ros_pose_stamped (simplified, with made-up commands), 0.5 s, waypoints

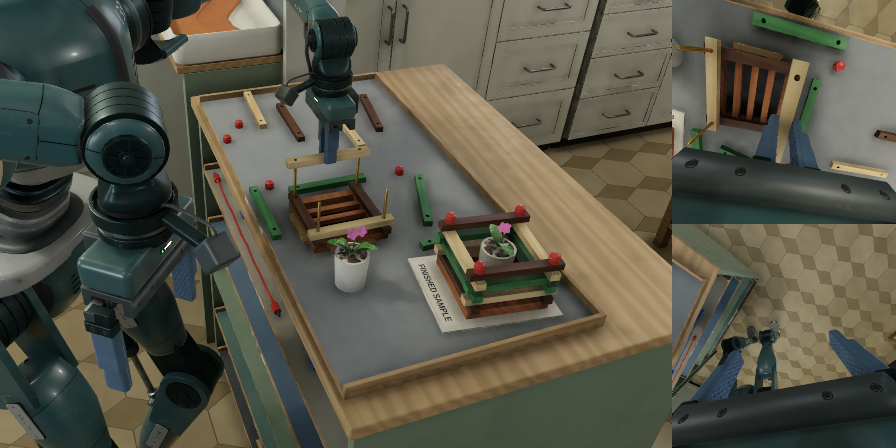R 367 -311 290, 0 0 -100, 0 -100 0, 110. L 335 300 121, 0 0 -100, -64 77 0, 15. Base. Camera 651 -709 781, -22 76 -61, 95 31 5
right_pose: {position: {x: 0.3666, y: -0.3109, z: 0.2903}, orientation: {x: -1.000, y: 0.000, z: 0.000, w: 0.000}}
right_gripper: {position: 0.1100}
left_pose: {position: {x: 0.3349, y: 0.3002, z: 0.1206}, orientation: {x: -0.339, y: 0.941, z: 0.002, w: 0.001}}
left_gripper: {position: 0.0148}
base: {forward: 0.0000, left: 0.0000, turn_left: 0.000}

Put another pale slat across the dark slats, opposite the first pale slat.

left_pose: {position: {x: 0.3346, y: 0.3002, z: 0.0834}, orientation: {x: -0.340, y: 0.941, z: 0.002, w: 0.002}}
left_gripper: {position: 0.0000}
base: {forward: -0.0001, left: 0.0000, turn_left: 0.000}
